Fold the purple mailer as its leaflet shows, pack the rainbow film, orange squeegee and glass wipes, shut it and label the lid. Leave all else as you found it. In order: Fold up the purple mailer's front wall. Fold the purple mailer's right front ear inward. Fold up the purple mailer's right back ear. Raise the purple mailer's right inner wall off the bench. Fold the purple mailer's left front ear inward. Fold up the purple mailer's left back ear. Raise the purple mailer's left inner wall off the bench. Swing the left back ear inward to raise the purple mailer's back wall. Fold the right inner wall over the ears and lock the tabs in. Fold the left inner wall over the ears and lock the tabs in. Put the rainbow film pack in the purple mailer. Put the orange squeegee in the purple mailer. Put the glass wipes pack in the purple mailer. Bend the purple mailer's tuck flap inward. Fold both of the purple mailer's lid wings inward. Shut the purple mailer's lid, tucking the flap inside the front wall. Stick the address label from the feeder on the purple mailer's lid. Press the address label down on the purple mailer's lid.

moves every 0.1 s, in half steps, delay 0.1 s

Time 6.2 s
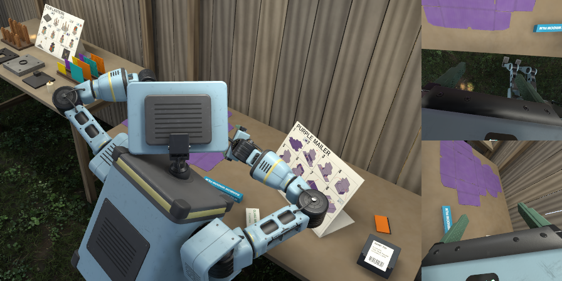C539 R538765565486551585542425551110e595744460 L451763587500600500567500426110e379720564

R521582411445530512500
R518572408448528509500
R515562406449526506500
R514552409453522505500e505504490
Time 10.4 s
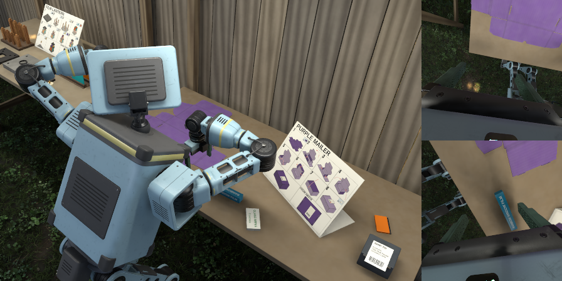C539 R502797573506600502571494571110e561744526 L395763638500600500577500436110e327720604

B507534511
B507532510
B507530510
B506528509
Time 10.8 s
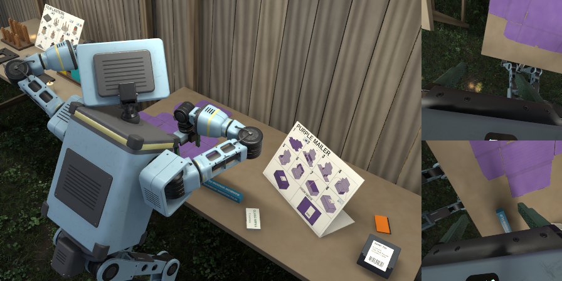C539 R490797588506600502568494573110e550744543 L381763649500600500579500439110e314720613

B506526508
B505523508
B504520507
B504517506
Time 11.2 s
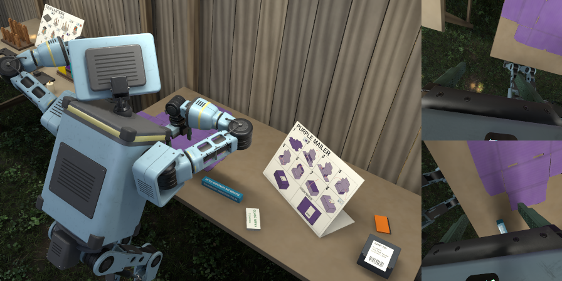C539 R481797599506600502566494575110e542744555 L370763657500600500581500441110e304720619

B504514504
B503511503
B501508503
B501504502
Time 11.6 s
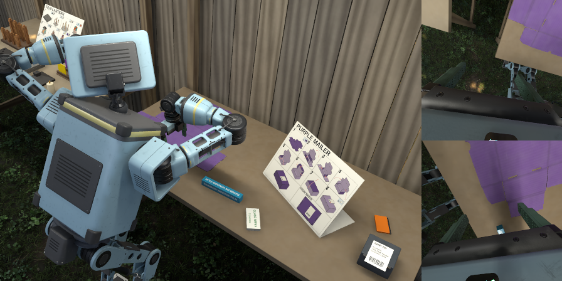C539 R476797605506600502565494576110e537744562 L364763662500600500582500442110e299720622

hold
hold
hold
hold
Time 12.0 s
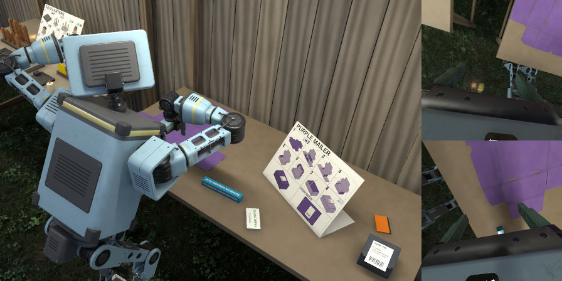C539 R475797605506600502565494576110e537744563 L363763662500600500582500442110e298720623

hold
hold
hold
R482538516500500500460 L540522499500500500494
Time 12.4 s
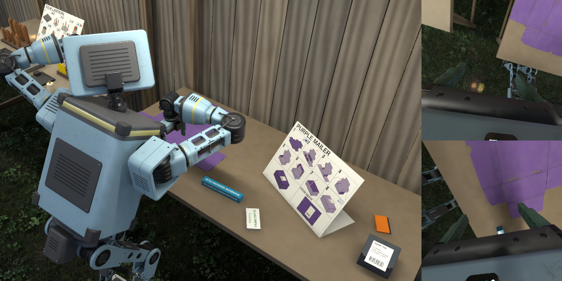C539 R475797605506600503565494576110e537744563 L363763662500600500582500442110e298720623

R463578533 L579546497e549456539
R458596539 L597558499500502500500e567438543
R465592535 L599556499
R472588524 L600556496
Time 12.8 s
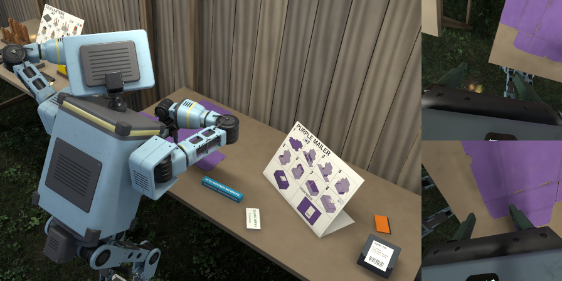C539 R468813612506600502565495576070e531752571 L379772662499600500581501442104e307712630

R478584518 L600556496
R487574511 L601556498501502497500
R494560506501500502500 L601558498e602494559
R497540503e496518501 L600558496499502498500e594524568
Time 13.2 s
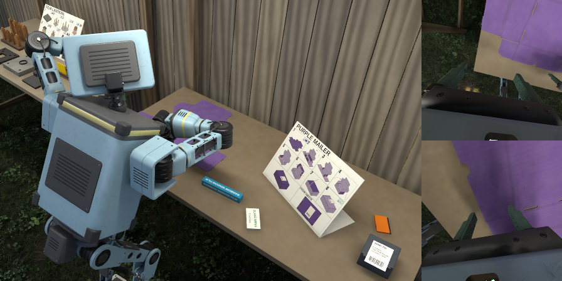C539 R464831615506600502565495576070e526763576 L400785661499600500581501441104e329702641

R498524501 L600558496e590542569
R500510500 L600556496e591550565
L601558498e591558558
L601558498501502497500e590566550
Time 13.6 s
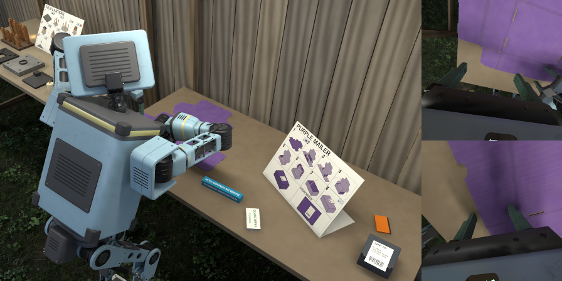C539 R463834615505600502565495576070e525765576 L422797660499600500580501440104e349709656

L597556499e588574542
L580546499e570570532
R500506500 L561536499e548568524
L552530498e533586525
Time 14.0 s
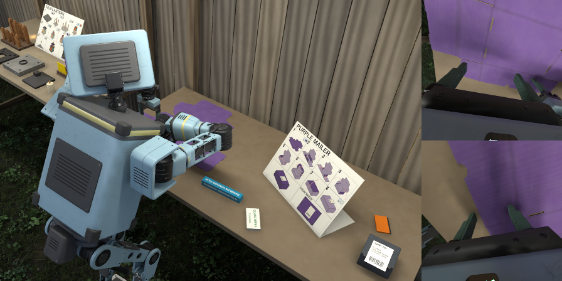C539 R463834615505600502565496576070e526765576 L441808660499600500580500440104e368724665

L550528498500502500500e526616527
L541526497500504500500e521642520
L524520503499500498500e509634509
Le501576502
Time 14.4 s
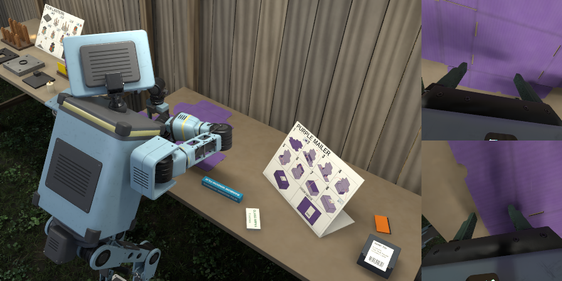C539 R463834616505600502565496576070e526766576 L450814659499600500579500438104e374748670

L501504502
L502498499502500499500
hold
hold
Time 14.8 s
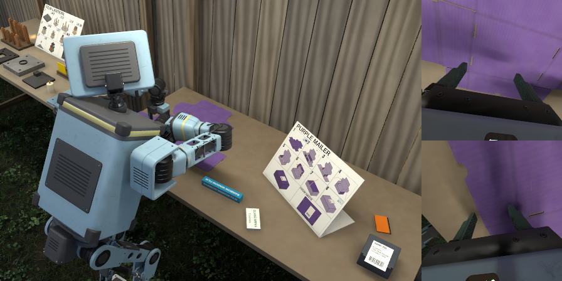C539 R463834616505600502565496576070e526766576 L451814659500600500579500439104e374757670

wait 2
L499502503
L497502503
L493502504500498500500
L488502508499496498500
L485502511497496499500e484488501
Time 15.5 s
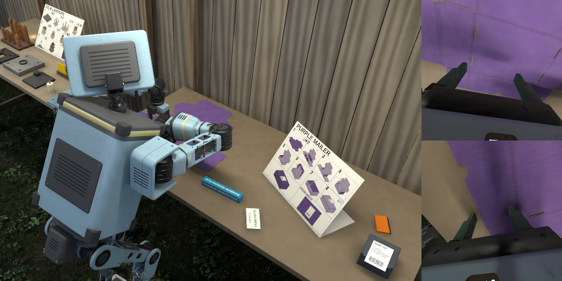C539 R463834616505600502565496576070e526766576 L450814660500600500580500440104e373757670

L481502513497496499500e477482501
L477502514499494498500e477482501
L473506515497494499500e471484501
L470506518497492499500e466482501
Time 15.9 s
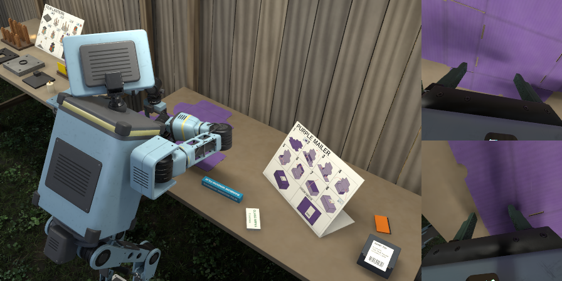C539 R463834615505600502565496576070e525765576 L446815663502600499582498443104e368754671

L466504520497490497500e464478499
L462504519495488497500e455476498
L460504518494488496500e454478496
L458506518494486494500e448480494
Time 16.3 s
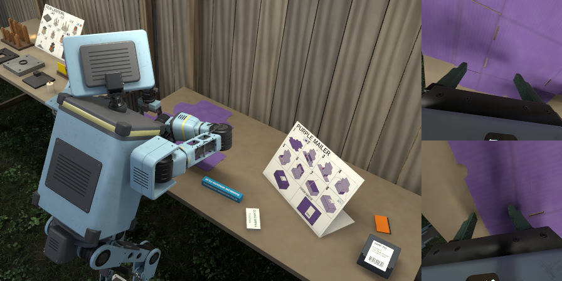C539 R463834616505600502565496576070e526765576 L439816666503600497586495449104e360750670

L453506518493484492500e444476491
L451504516493482492500e444478489
L450504514491480491500e439482487
Re500500500 L448508509488478489500e435486482
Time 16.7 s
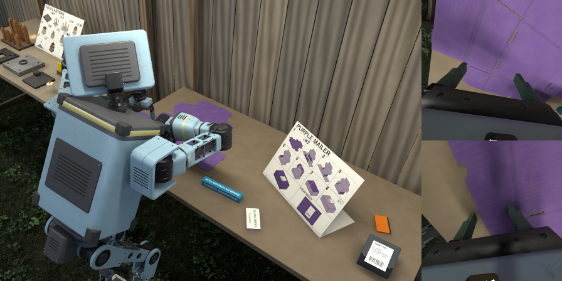C539 R463834616505600502565495576070e525765576 L429817670510599493591488460104e348745668

L450506508489476485500e431486477
L451508504486474484500e428494473
L454504501485472482500e431496470
L458506495485470480500e430502466
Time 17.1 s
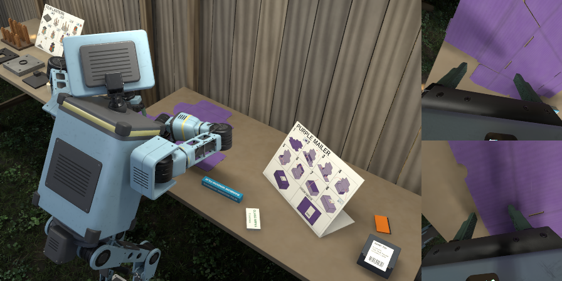C539 R463834616505600502565496576070e526765576 L418819672522596486595475479104e333743664

L461506492484468476500e430508462
L468506487480466473500e427514457
L475504483479464469500e430526454
Re500500500 L484502482479462467500e433532451
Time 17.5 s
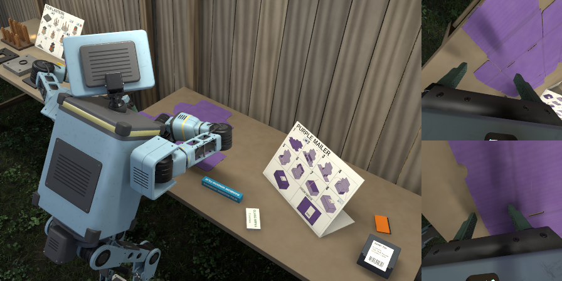C539 R463834616505600502565496576070e526765576 L410820670543588482590457506104e318744655

L491502480478462465500e438540447
L497500480478462465500e441550448
L504496482478462465500e451554447
Re498502501 L511496482478466465500e460562450
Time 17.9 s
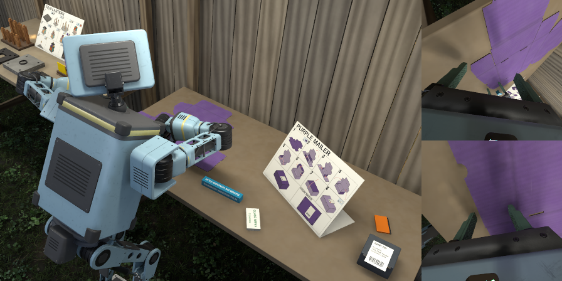C539 R463834616505600502565495576070e525765576 L407820666569571486570440539104e304753644

L516496484479470467500e470568453
L525494485480476466500e479578456
L523500488487488475500e491574467
L523502492495498485500e502562480
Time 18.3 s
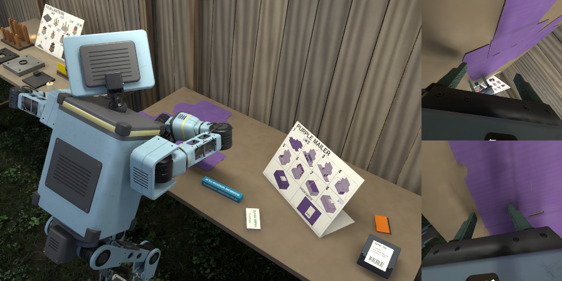C539 R463834616505600502565495576070e525765576 L411818662586550494543434562104e297767634

L524504496499504490500e509556491
L525504498502508493500e516552497
L527508498505512496500e522550503
L528508497508516499500e527546510
